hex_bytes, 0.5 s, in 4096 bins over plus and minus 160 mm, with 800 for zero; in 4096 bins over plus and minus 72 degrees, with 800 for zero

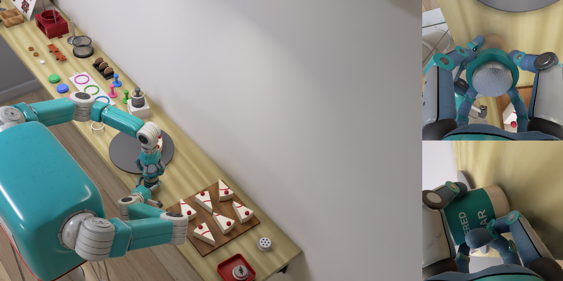R -152 1606 1256, 29 47 84, -78 62 -7, 17, tips 0 -49 123, -14 0 91, 0 -19 72, -48 0 128. L -147 1519 1275, 1 100 1, 30 -1 96, 59, tips 0 36 122, 36 0 123, 0 -37 123, -37 0 123. Camera 1626, 5 72 69, 100 -6 0

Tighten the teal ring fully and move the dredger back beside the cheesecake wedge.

800800800800800800FCB8008008008008008008008008008008008008047F7808801800E34A6480080F80D80D7F380D8008008007F3800800
